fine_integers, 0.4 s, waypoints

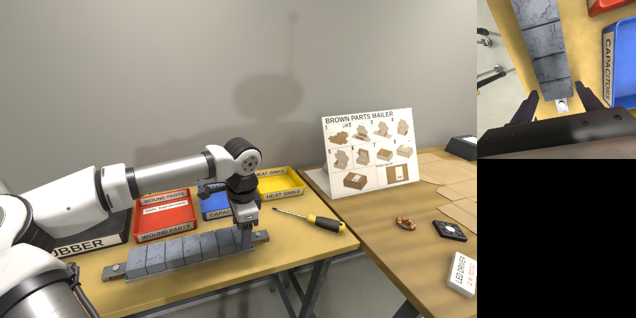R 616 -103 902, 0 0 -100, 100 7 0, 72. Base. Camera 258 -19 1338, 84 -18 -51, -21 -98 0
61632,-10302,90237,-21461,-22914,56,7200,0,0,0

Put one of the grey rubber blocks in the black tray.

61633,-10292,89127,-21473,-22931,55,7200,0,-1,0
